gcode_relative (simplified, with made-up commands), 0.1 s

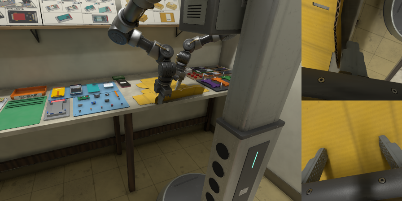R 500 -39 17, 1 34 -94, 100 -2 0, 89. L 324 142 22, 26 2 -97, -96 -5 -26, 0. Base. Camera -470 547 463, 82 -36 -44, -40 -92 1

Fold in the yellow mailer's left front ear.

T1 G91 G1 X0.0 Y0.0 Z0.0 A0.0 B0.0 C0.0 S90.0
T2 G91 G1 X12.1 Y1.6 Z0.0 A-0.2 B0.3 C0.1 S0.1
